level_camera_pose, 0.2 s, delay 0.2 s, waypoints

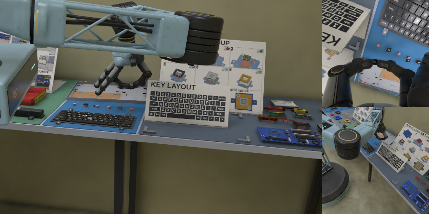R -88 410 1281, 10 98 16, -97 14 -21, 9, tips 0 -19 158, 30 126 156, 0 13 160, -30 127 155. Camera 501, 2 35 94, 100 -6 0
R478603570510598516403514479009t500500500i500500500m500500500r500500500

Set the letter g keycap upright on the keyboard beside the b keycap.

R472590568521586545420542457000t500502499m500497499
